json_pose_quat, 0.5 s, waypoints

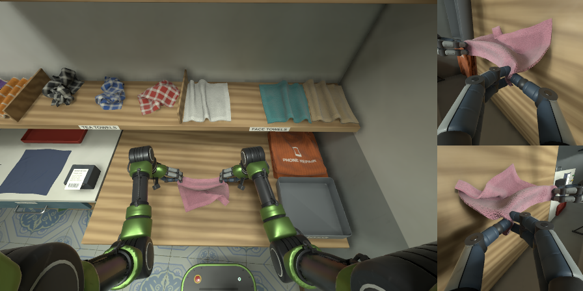R 516 -23 155, 5 69 -72, 5 72 70, 0, tips 0 -7 145, 12 6 147, -12 6 148. L 518 184 155, 5 -69 -72, -5 72 -69, 0, tips 0 8 144, 12 -6 146, -12 -9 147. Base. Head 0 54. Camera 106 0 1002, 58 0 -81, 0 -100 0
{"right": {"position": [0.516, -0.023, 0.155], "rotation": [0.015, 0.031, 0.926, 0.375], "gripper": 0.000, "thumb": [0.000, -0.007, 0.145], "index": [0.012, 0.006, 0.147], "middle": [-0.012, 0.006, 0.148]}, "left": {"position": [0.518, 0.184, 0.155], "rotation": [0.014, -0.031, 0.927, -0.373], "gripper": 0.000, "thumb": [0.000, 0.008, 0.144], "index": [0.012, -0.006, 0.146], "middle": [-0.012, -0.009, 0.147]}, "base": [0.000, 0.000, 0.000], "head": [-0.001, 0.951]}

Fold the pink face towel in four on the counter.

{"right": {"position": [0.528, -0.065, 0.231], "rotation": [0.032, 0.061, 0.886, 0.459], "thumb": [0.000, 0.011, 0.136], "index": [0.012, -0.008, 0.140], "middle": [-0.012, -0.010, 0.140]}, "left": {"position": [0.530, 0.144, 0.231], "rotation": [0.031, -0.058, 0.886, -0.460], "thumb": [0.000, -0.023, 0.123], "index": [0.012, 0.020, 0.131], "middle": [-0.012, 0.020, 0.131]}, "head": [0.000, 0.951]}
